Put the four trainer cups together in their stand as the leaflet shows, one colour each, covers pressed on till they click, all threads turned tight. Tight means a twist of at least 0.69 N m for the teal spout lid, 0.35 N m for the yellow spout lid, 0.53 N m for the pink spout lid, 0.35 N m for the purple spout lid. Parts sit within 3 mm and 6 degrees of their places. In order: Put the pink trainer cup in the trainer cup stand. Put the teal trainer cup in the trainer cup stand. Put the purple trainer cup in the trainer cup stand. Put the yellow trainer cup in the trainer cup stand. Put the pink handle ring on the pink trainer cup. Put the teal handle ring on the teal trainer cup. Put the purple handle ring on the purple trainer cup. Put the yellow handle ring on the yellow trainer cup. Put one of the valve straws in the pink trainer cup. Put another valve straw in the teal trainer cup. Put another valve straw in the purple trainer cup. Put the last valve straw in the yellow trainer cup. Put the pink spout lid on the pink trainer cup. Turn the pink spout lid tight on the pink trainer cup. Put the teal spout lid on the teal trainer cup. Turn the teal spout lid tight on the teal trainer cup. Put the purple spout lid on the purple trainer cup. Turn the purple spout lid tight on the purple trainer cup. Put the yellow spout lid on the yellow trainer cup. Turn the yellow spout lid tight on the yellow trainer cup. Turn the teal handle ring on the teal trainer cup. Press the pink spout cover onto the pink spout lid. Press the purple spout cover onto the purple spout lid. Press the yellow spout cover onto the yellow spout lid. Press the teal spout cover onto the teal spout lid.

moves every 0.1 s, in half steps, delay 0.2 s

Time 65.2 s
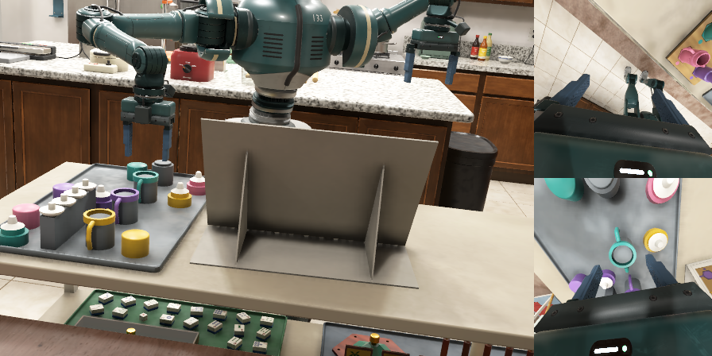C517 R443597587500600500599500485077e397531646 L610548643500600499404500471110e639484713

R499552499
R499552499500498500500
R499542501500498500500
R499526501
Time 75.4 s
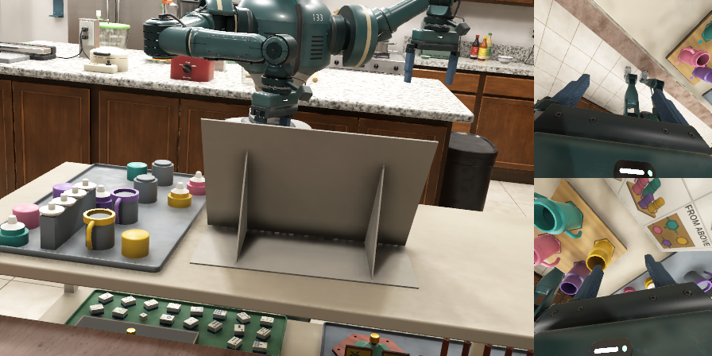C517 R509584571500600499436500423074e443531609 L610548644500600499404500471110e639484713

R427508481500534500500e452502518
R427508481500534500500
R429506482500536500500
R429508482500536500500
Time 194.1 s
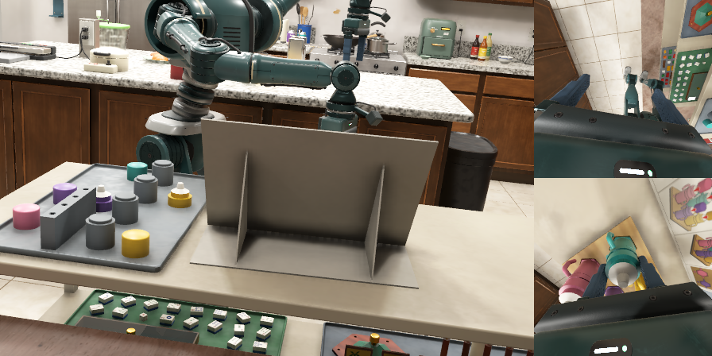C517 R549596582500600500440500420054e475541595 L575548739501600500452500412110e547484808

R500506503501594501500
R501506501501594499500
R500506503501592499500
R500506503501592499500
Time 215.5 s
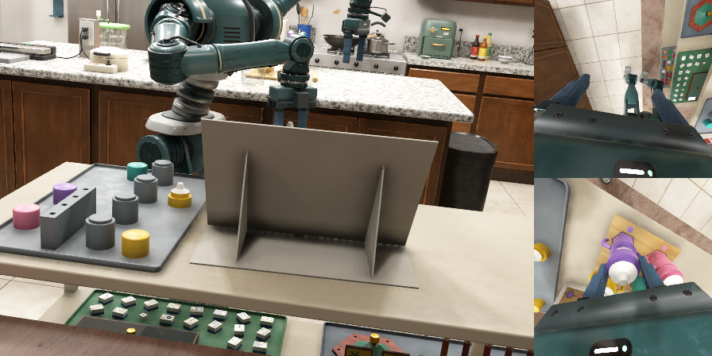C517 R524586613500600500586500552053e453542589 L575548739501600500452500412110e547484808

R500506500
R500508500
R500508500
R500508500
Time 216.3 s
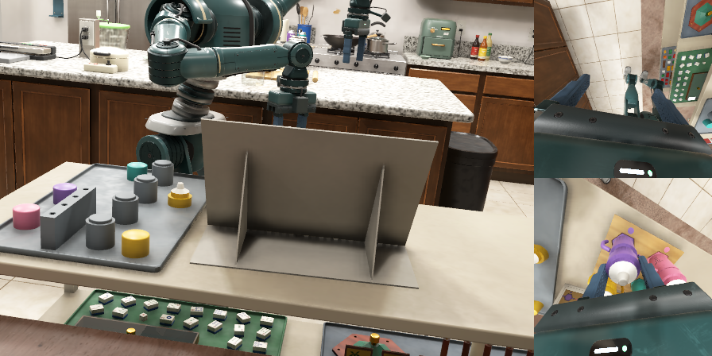C517 R524590613500600500586500552053e452543590 L575548739501600500452500412110e547484808

R500508500
R500508500
R500508500
R500508500
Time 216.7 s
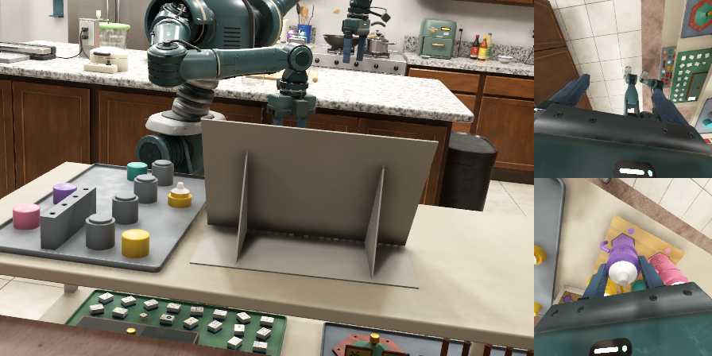C517 R524591613500600500586500552053e452544590 L575548739501600500452500412110e547484808

R501506501
R501508501
R500508500
R500508500
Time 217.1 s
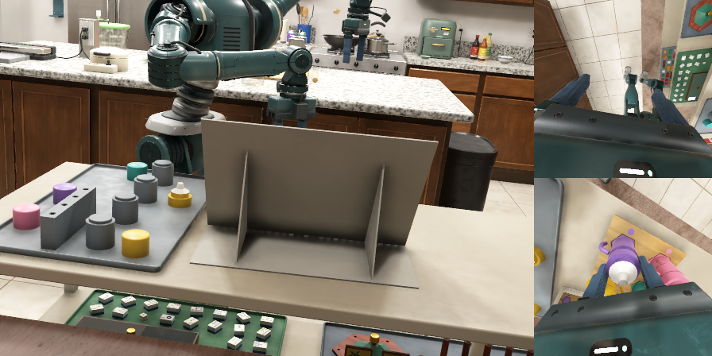C517 R524593613500600500586500552053e452545590 L575548739501600500452500412110e547484808

R500508500
hold
hold
R500504500500514500500
R500504500500538500500
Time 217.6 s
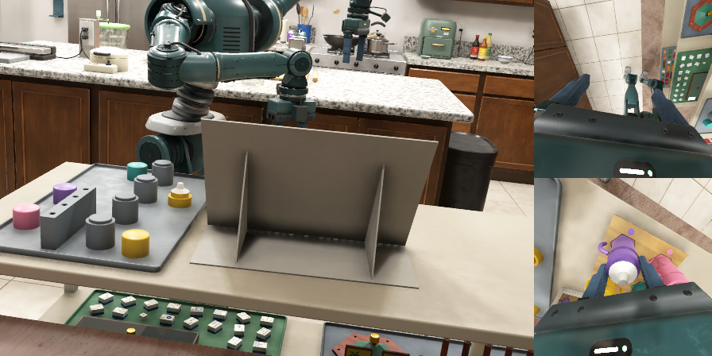C517 R524594613500600500586500552053e452545590 L575548739501600500452500412110e547484808

R500504500500562500500
R500506500500578500500
R501506501500588500500
R501504501499592499500
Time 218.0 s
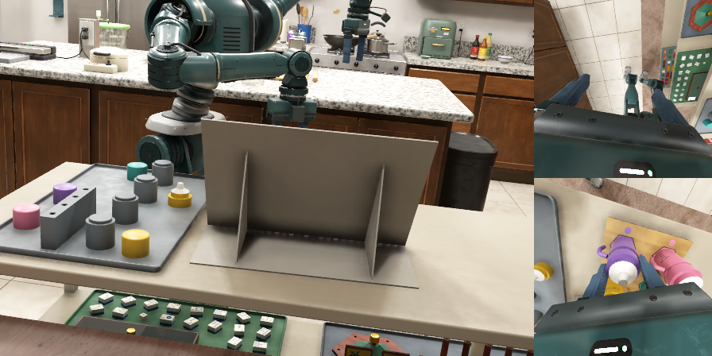C517 R524594613500600500598500520053e452546590 L575548739501600500452500412110e547484808

R500504500499592499500
R501504499500590500500
R501504499500592500500
R500504500499592499500
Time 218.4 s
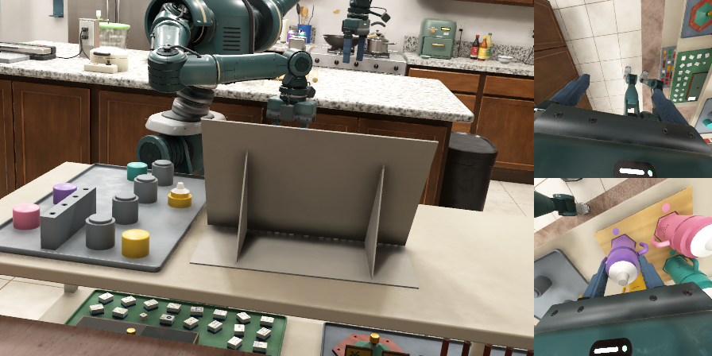C517 R524594613500600500588500453053e452547591 L575548739501600500452500412110e547484808

R500506500499592499500
R500504500500592500500
R501504499500592500500
R501506499500592500500
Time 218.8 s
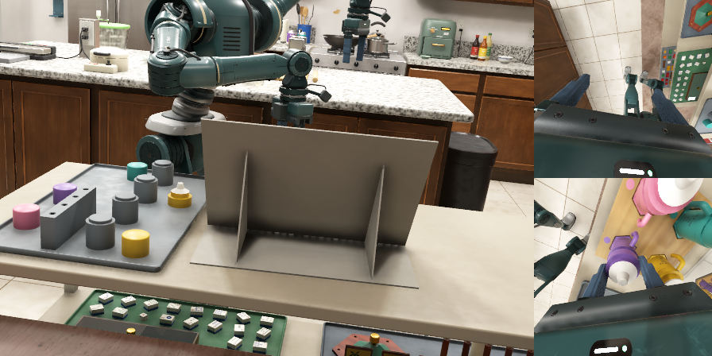C517 R524594613500600500538500408053e452549591 L575548739501600500452500412110e547484808

R500504500499592499500
R500504500499592499500
R501504499500592500500
R501506499500590500500
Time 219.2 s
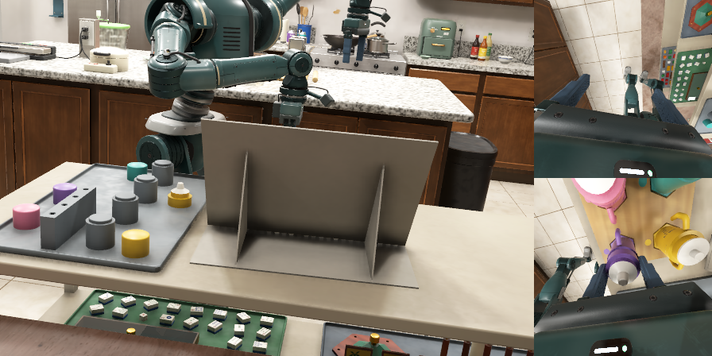C517 R524595613500600500470500405053e452551592 L575548739501600500452500412110e547484808

R500504500499590499500
R500504500499592499500
R500504500500592500500
R500506500500592500500
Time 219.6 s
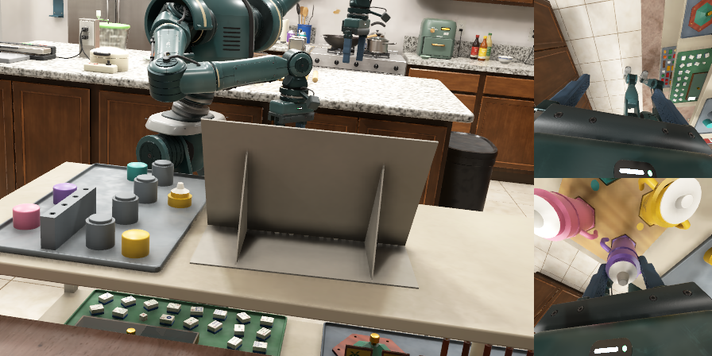C517 R524595612500600500416500445053e452553592 L575548739501600500452500412110e547484808

R500504500500592500500
R500504500500592500500
R500504500500592500500
R500504500499592499500
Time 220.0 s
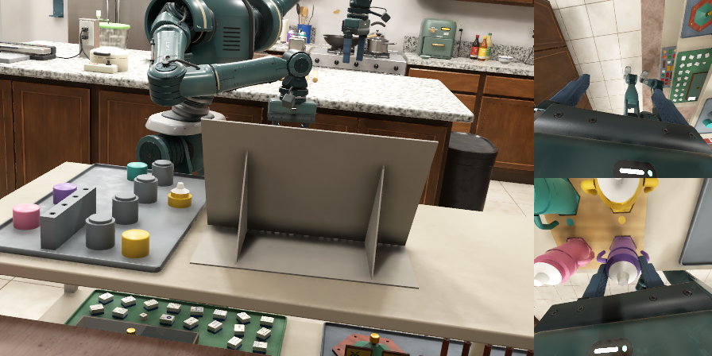C517 R524595612500600500401500512053e453555593 L575548739501600500452500412110e547484808

R500506500500584500500
R500504500500572500500
R500504500500550500500
R500504500500524500500
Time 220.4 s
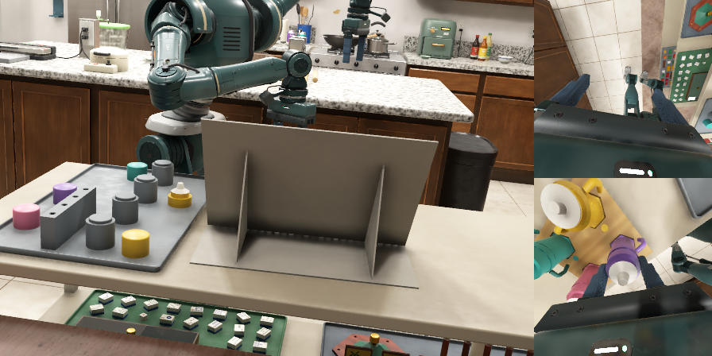C517 R524595612500600500428500570053e453558594 L575548739501600500452500412110e547484808

hold
hold
R500500500
hold
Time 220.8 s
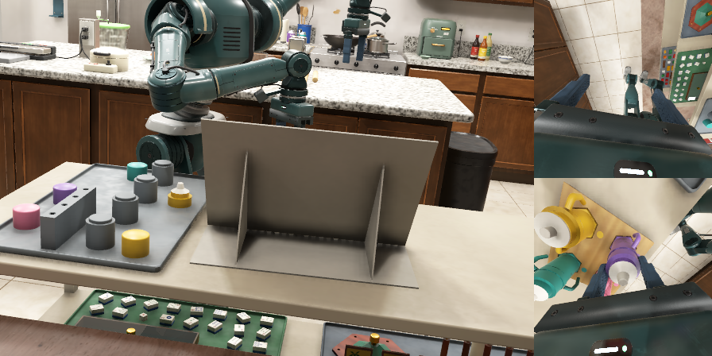C517 R524595612500600500440500580053e453558594 L575548739501600500452500412110e547484808

hold
hold
R500500500500500500511
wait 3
R500500500500498500500
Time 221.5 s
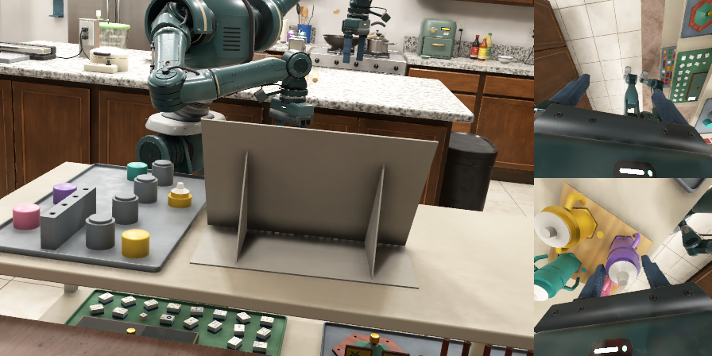C517 R524595612500600500440500580064e453558594 L575548739501600500452500412110e547484808

R500502500500480500500
R500504500499456501500
R500502500499428501500
R501502499500408500500
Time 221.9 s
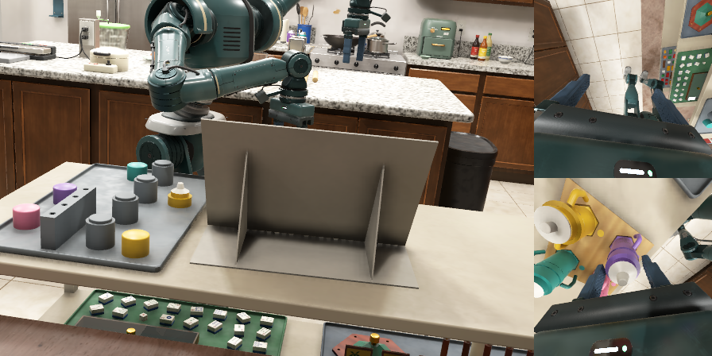C517 R524595612500600500428500569064e453557594 L575548739501600500452500412110e547484808

R501500499501398501500
R500500500501396501500
R500500500500394500500
R500500500500394500500
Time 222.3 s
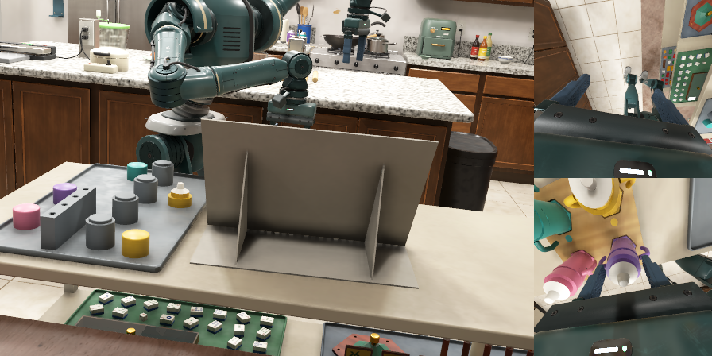C517 R524595612500600500400500502064e453555593 L575548739501600500452500412110e547484808

R501500501500396500500
R501500501501396501500
R501500501501394501500
R500500500500394500500
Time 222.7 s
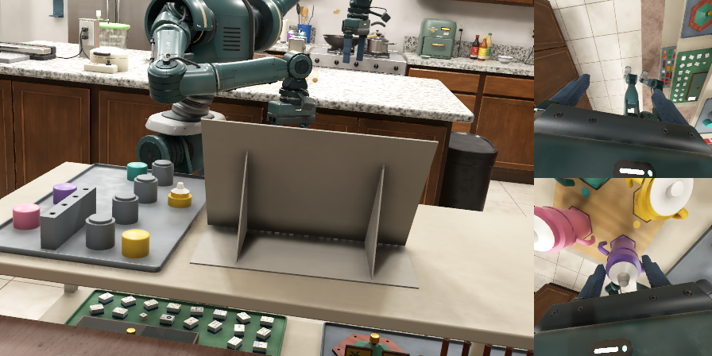C517 R524595612500600500430500429064e453552592 L575548739501600500452500412110e547484808

R500500500500396500500
R500500500500396500500
R500500500500394500500
R499500501501394501500
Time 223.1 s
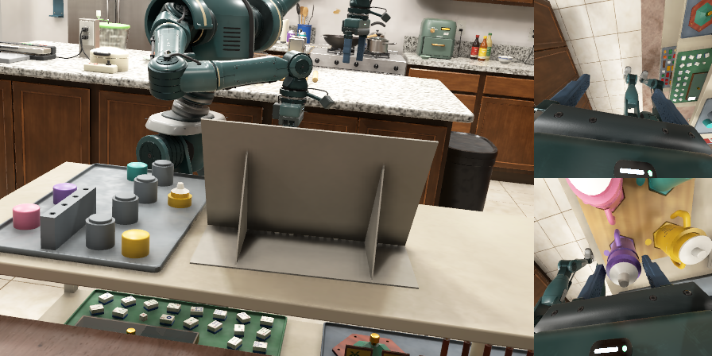C517 R524595612500600500503500400064e452550591 L575548739501600500452500412110e547484808

R499500501501396501500
R500500500500396500500
R500500500500396500500
R499500501500394500500
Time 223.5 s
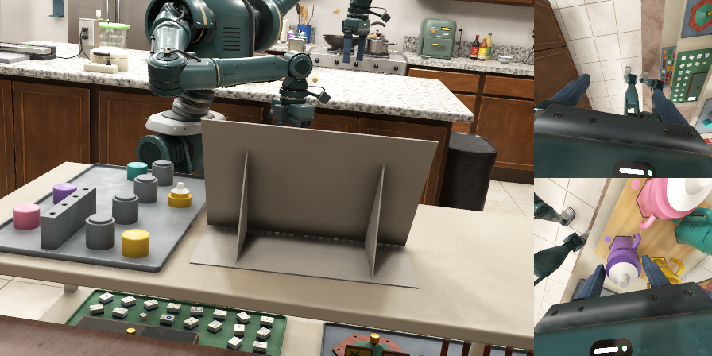C517 R524596613500600500574500433064e452549591 L575548739501600500452500412110e547484808

R499500501501394501500
R500500500501396501500
R500500500500396500500
R499500499500396500500
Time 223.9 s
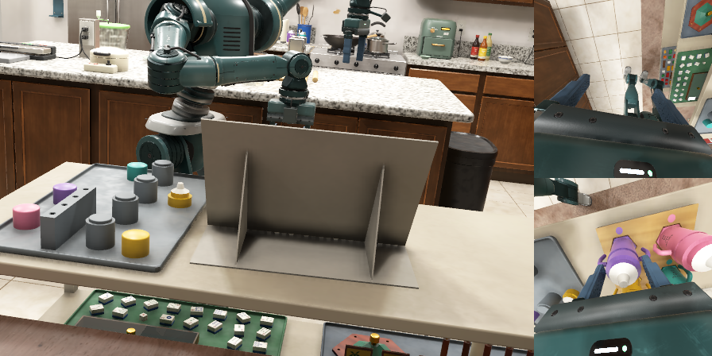C517 R524596613500600500600500508064e452547590 L575548739501600500452500412110e547484808

R499500499500394500500
R499500499499394501500
R500500500499394501500
R500500500501396501500
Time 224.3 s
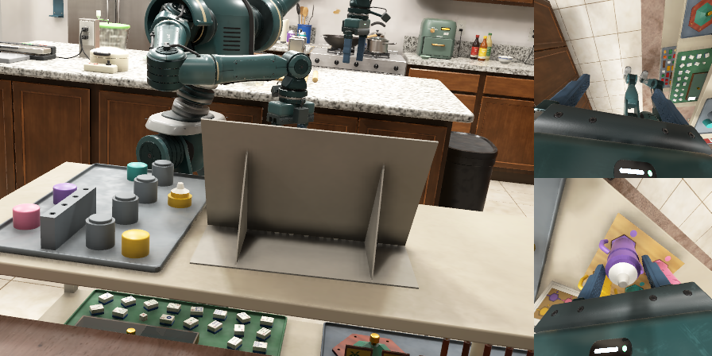C517 R524596613500600500563500577064e452546590 L575548739501600500452500412110e547484808

R500500500501412501500
R500500500500432500500
R500500500500460500500
hold
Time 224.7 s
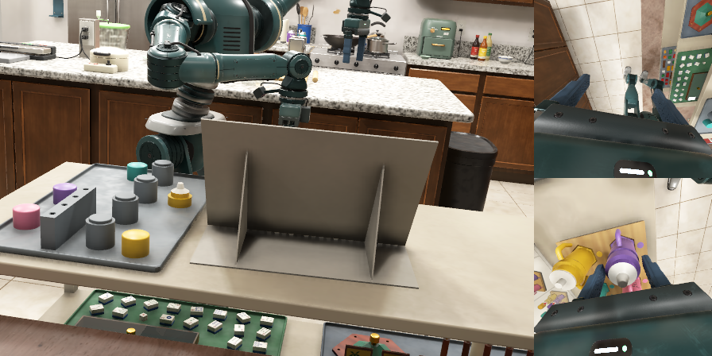C517 R524596613500600500501500600064e452545590 L575548739501600500452500412110e547484808

hold
R500500500500500500460
R500500500500500500460
R500500500500500500460
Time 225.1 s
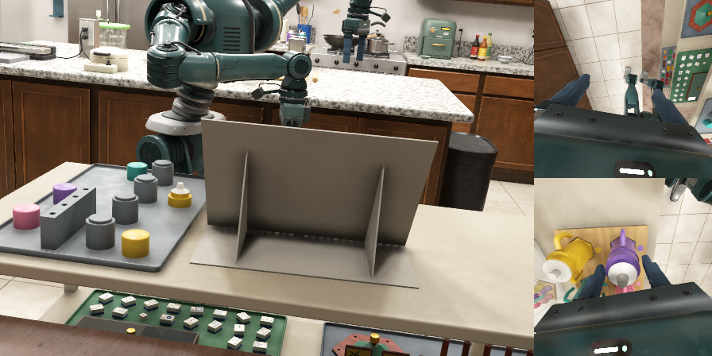C517 R524596613500600500495500600060e452544590 L575548739501600500452500412110e547484808

R500500500500500500490
R500500500500500500490
R500500500500500500490
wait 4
R500500500500510500500
R500502500500532500500
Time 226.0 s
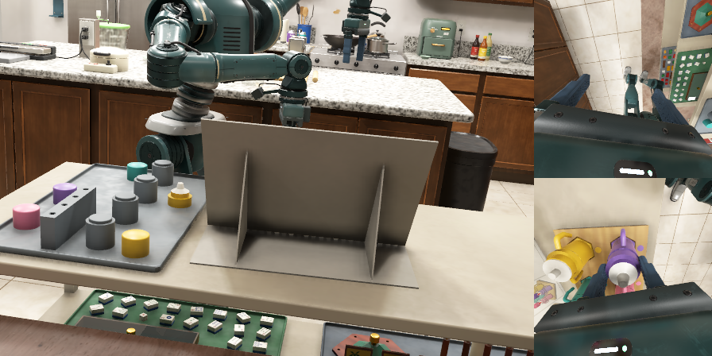C517 R524596613500600500495500600054e452544590 L575548739501600500452500412110e547484808

R500506500500556500500
R501508501499576499500
R501508501499588499500
R500506500500590500500
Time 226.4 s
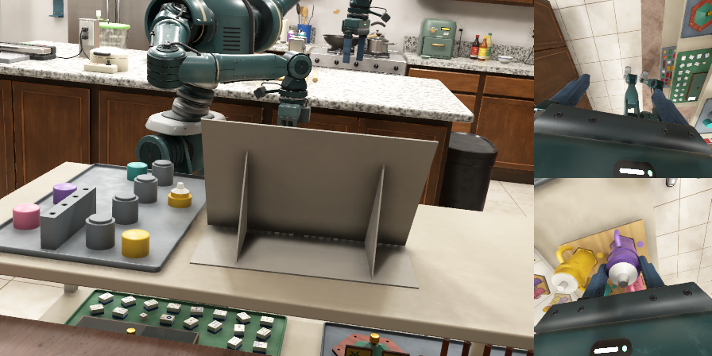C517 R524596613500600500534500594054e452545590 L575548739501600500452500412110e547484808

R500506500500592500500
R500506500499592499500
R500504500499592499500
R500506500500592500500
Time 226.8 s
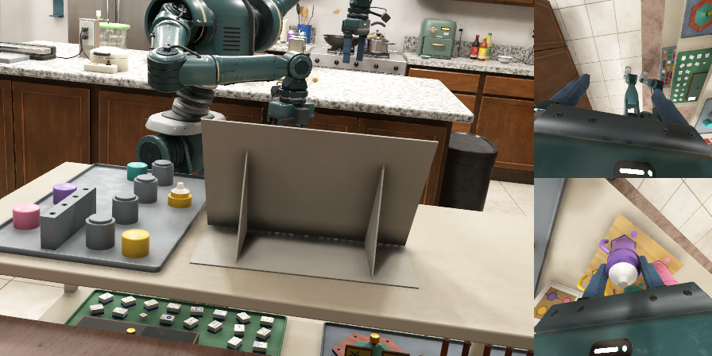C517 R524596613500600500586500551054e452547590 L575548739501600500452500412110e547484808

R500506500500592500500
R500504500499592499500
R500506500497592500500
R501506499499592501500
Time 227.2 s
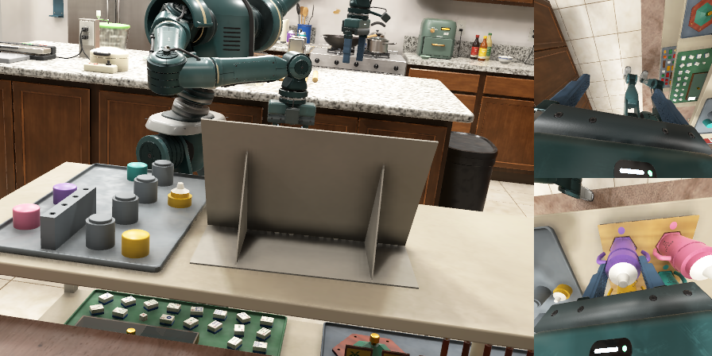C517 R524596613501600500599500483054e452549591 L575548739501600500452500412110e547484808

R501506499500590500500
R500504500500592500500
R500504500499592499500
R500506500500592500500
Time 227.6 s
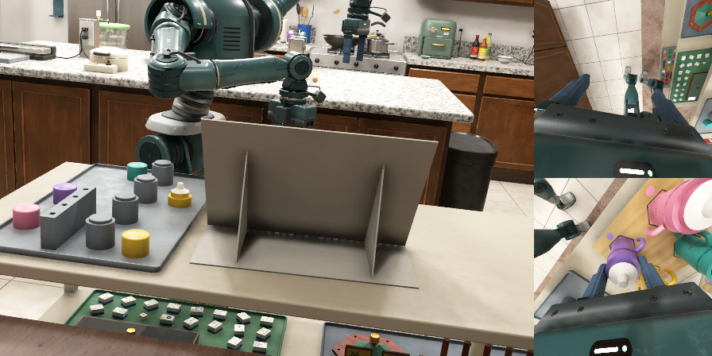C517 R524596613500600500565500424054e452550591 L575548739501600500452500412110e547484808

R500506500500592500500
R500504500500592500500
R500504500500592500500
R500506500500592500500
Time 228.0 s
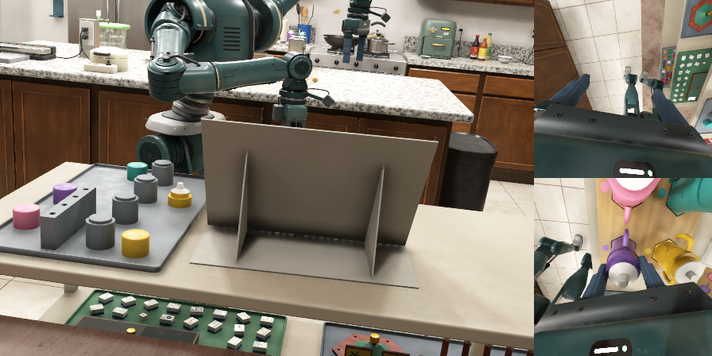C517 R524596613500600500500500400054e452552592 L575548739501600500452500412110e547484808

R500506500500592500500
R500506500500592500500
R500506500500592500500
R500506500500586500500
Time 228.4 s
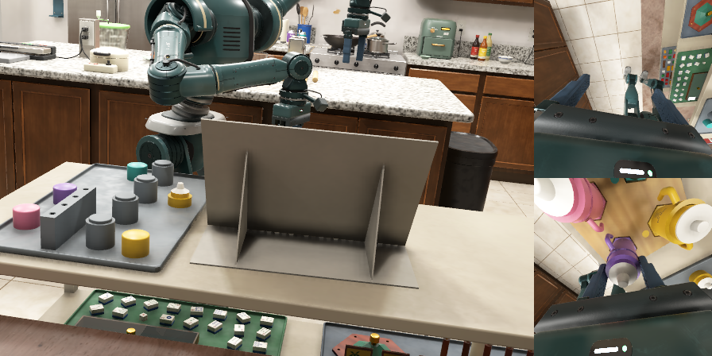C517 R524596612500600500435500424054e452554593 L575548739501600500452500412110e547484808

R500506500500576500500
R499506501500562500500
R499506501500546500500
R500504500500534500500
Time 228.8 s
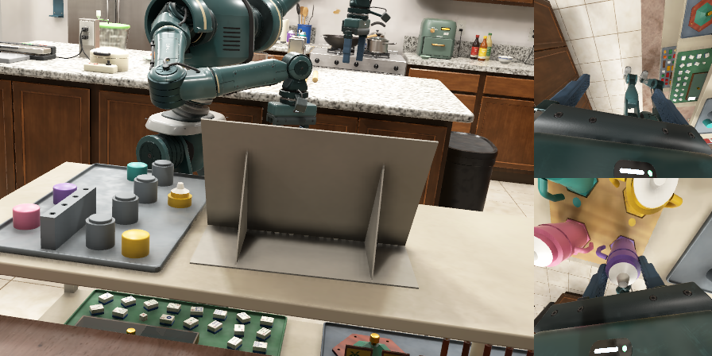C517 R524596612500600500404500471054e452556594 L575548739501600500452500412110e547484808

R500506500500528500500
R500506500500528500500
R500506500500530500500
R500506500500530500500
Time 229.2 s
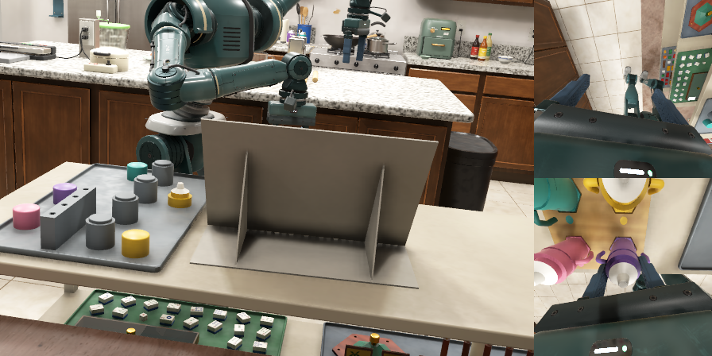C517 R524596612500600500400500495054e452557594 L575548739501600500452500412110e547484808

R500506500500528500500
R500506500500528500500
R501506501500528500500
R501506501500530500500
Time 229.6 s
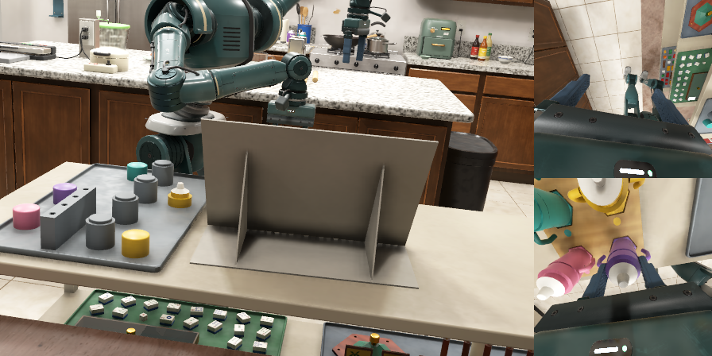C517 R524596612500600500401500516054e452558594 L575548739501600500452500412110e547484808

R500506500500532500500
R500500500500492500500
hold
hold
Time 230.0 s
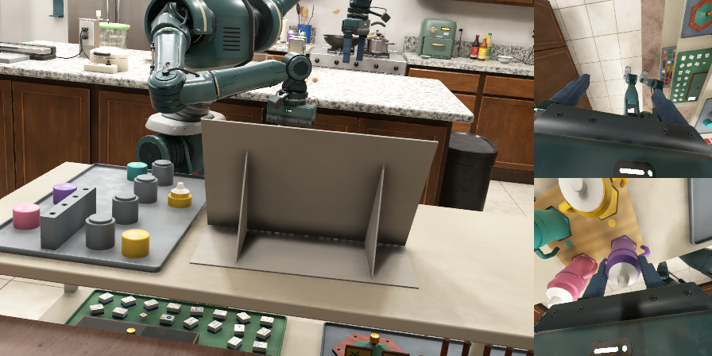C517 R524596612500600500403500524054e453559595 L575548739501600500452500412110e547484808

hold
hold
R500500500500500500514
hold
hold
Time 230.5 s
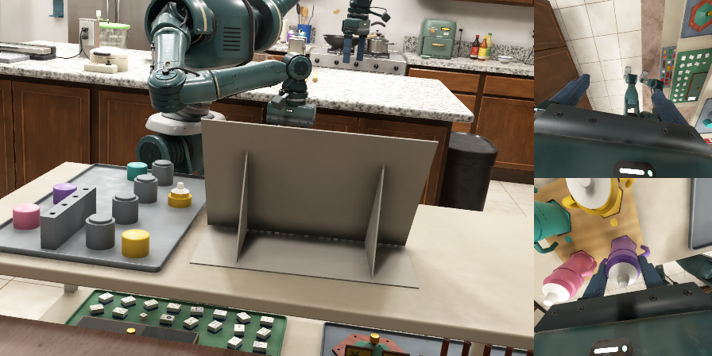C517 R524596612500600500403500522057e453558594 L575548739501600500452500412110e547484808

hold
hold
hold
R500474500e504476490
R500446500e507452481
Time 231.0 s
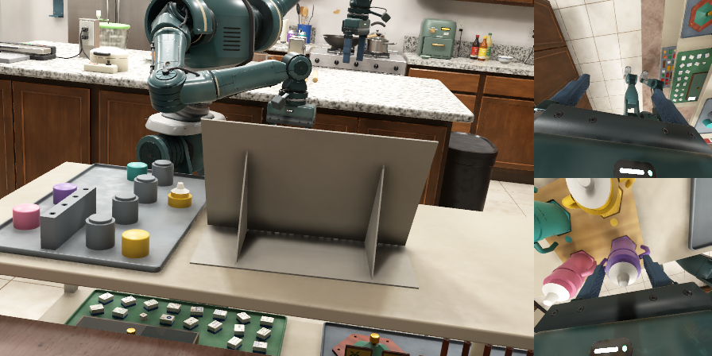C517 R524596612500600500402500522068e453558594 L575548739501600500452500412110e547484808

R500422500e511436480
R497412497e505428480
R483424492500494500500e487432482
R463450484501488501500e464442485
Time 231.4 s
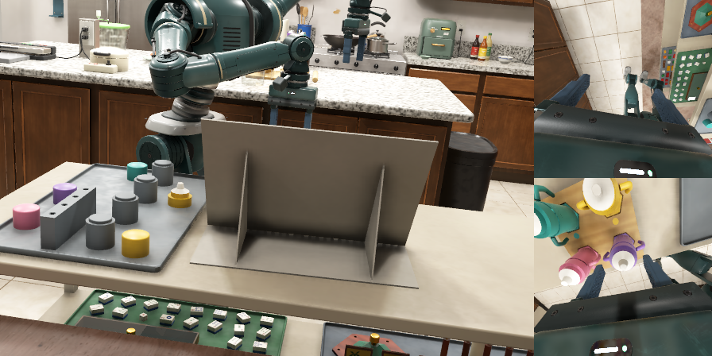C517 R524581612500600500402500522068e454545590 L575548739501600500452500412110e547484808

R446484476501480501500
R434512471500472500500
R433526469500468500500
R437530471501466501500
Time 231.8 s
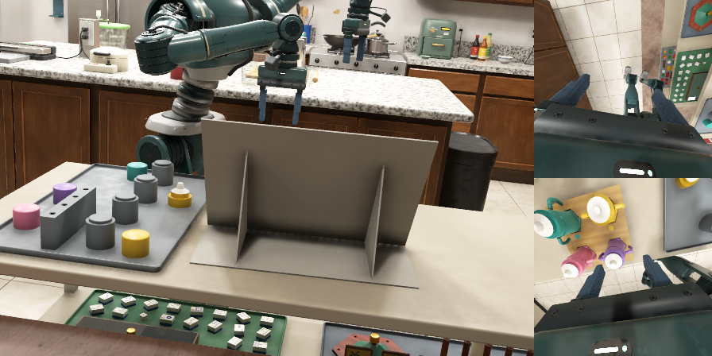C517 R513576607500600500400500507068e441537588 L575548739501600500452500412110e547484808

R438532472501464501500
R438534472500464500503
R437532473500466500500
R436532472500466500500
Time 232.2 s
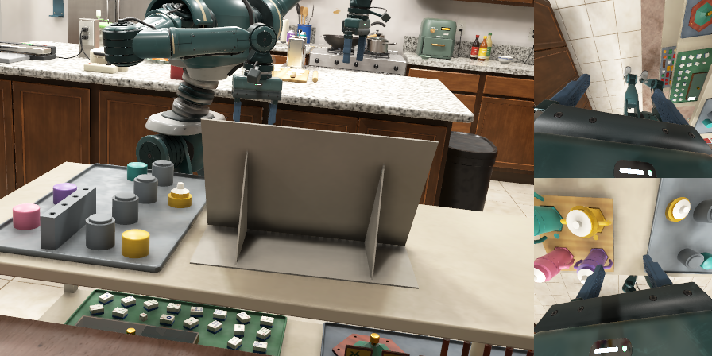C517 R499583601500600500402500480069e424533590 L575548739501600500452500412110e547484808

R437532471500466500500
R438532472500466500500
R437532473500464500500
R436532472500464500500
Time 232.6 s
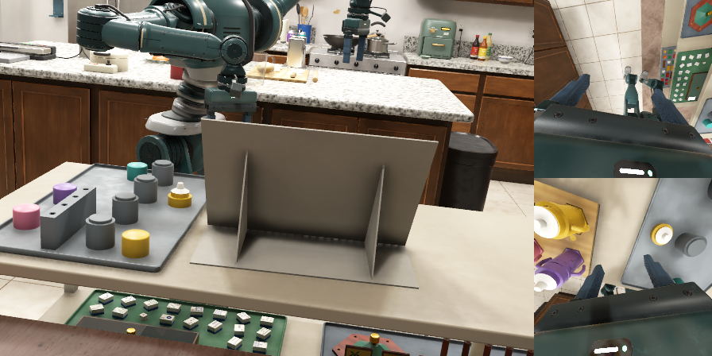C517 R485590594500600500410500455071e409526596 L575548739501600500452500412110e547484808

R431536468501468501500
R427540467501474501500
R437536473500484500500
R456528480
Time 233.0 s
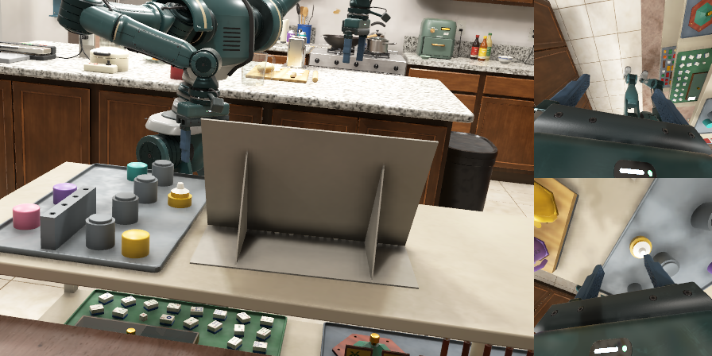C517 R469598587500600501424500435071e400518602 L575548739501600500452500412110e547484808

R477522489500498500500
R493516496
R500508500
hold
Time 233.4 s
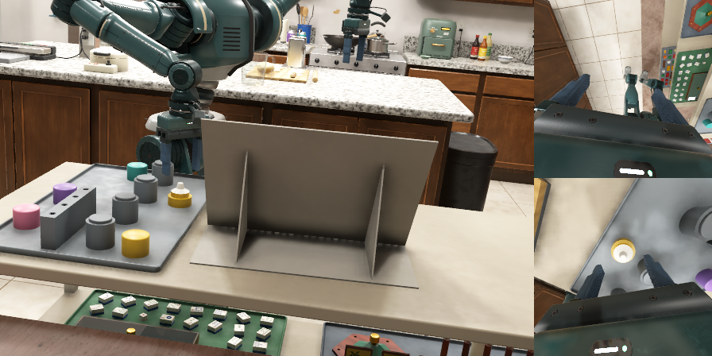C517 R463603585500600501426501433071e398516604 L575548739501600500452500412110e547484808

hold
hold
R500508500500490500500
R500514500500480500500
R500514500500476500500
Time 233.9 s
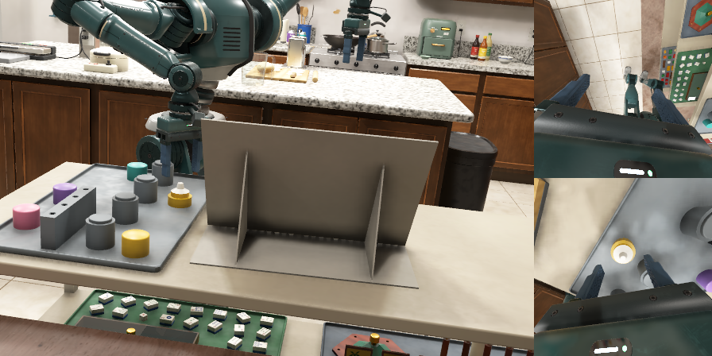C517 R463604585500600500427500432071e398516603 L575548739501600500452500412110e547484808

R500512500500476500500
R500512500500476500500
R500510500500476500500
R501510501500474500500
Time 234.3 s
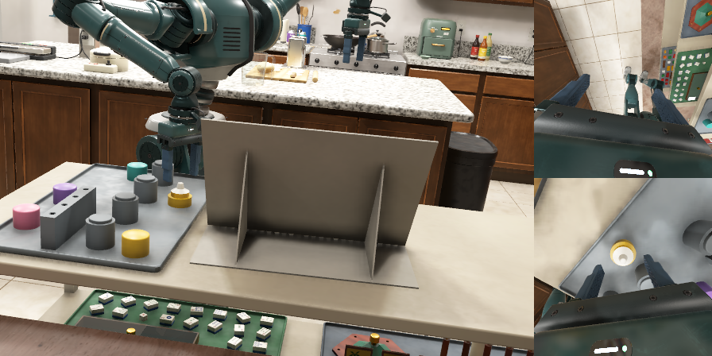C517 R463607585500600500440500420071e399517603 L575548739501600500452500412110e547484808

R501510501500474500500
R501510499500476500500
R500510497500476500500
R500510500500476500500
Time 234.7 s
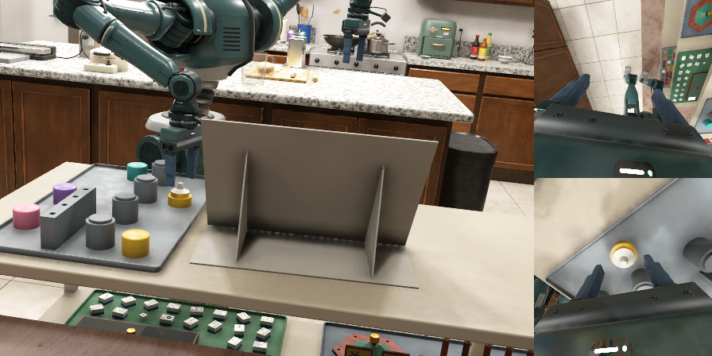C517 R463609585500600500457500410071e400518602 L575548739501600500452500412110e547484808

R499510501500476500500e497508500
R500510500500476500500
R501512499500476500500
R500526500500482500500
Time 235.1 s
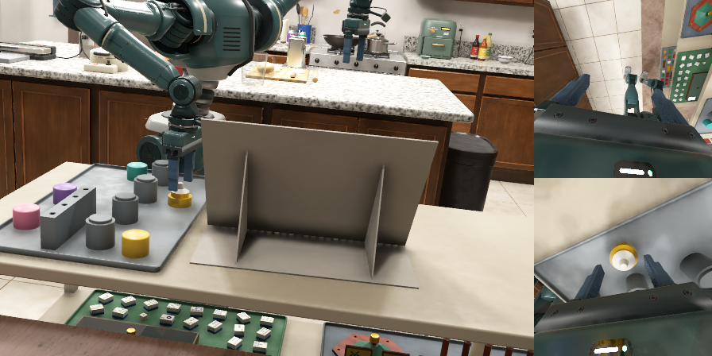C517 R463612585500600500475500403071e400519601 L575548739501600500452500412110e547484808

R500538500500490500500
R499536501500496500500
R499528501
R500514500
